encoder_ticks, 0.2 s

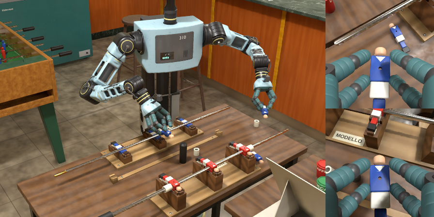R joints 5 41 -8 129 49 -73 90, 487 -185 1038, 58 40 -71, 57 -82 0, 21, tips 19 -19 131, 19 19 131, -19 20 132, -19 -20 131. L joints -39 59 30 135 58 -56 100, 437 330 1022, 64 -20 -74, -30 -96 0, 22, tips 19 19 131, 19 -19 131, -19 -20 131, -19 20 132. Torso joints 785. Base. Camera 1857 -687 1922, -83 30 -48, 34 94 0
2104,2519,1958,3519,2606,1221,3070,21,19,-19,131,19,19,131,-19,20,132,-19,-20,131,1609,2723,2389,3581,2705,1408,3183,22,19,19,131,19,-19,131,-19,-20,131,-19,20,132,785,0,0,2048

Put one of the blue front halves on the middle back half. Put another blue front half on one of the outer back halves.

2103,2519,1957,3520,2605,1222,3070,22,19,-19,131,19,19,131,-19,10,129,-19,-11,129,1608,2722,2390,3582,2705,1407,3183,22,19,20,131,19,-19,132,-19,-11,129,-19,10,129,785,-2,-2,2048
